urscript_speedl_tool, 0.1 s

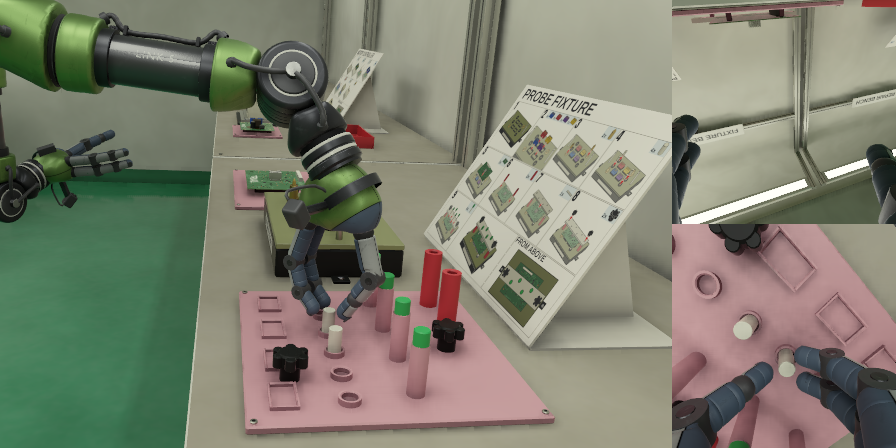R 14 285 671, -2 100 1, -86 -2 51, 17, tips 0 -17 146, 12 17 147, -12 17 147. L -413 246 1277, 86 -31 41, -47 -14 87, 126, tips 0 75 145, 12 -74 147, -12 -74 147. Base. Camera 325, 2 28 96, 100 -6 0

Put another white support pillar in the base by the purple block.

speedl(in_tool([-0.002, 0.003, 0.003, 0.00, 0.00, 0.00]), a=5) # right
rq_move(221) # right
set_thumb([0.000, 0.000, 0.000]) # right
set_index([0.000, 0.000, 0.000]) # right
set_middle([0.000, 0.000, 0.000]) # right
speedl(in_tool([0.000, 0.000, 0.000, 0.00, 0.00, 0.00]), a=5) # left
rq_move(0) # left
set_thumb([0.000, 0.000, 0.000]) # left
set_index([0.000, 0.000, 0.000]) # left
set_middle([0.000, 0.000, 0.000]) # left
set_base([0.000, 0.000, 0.00])
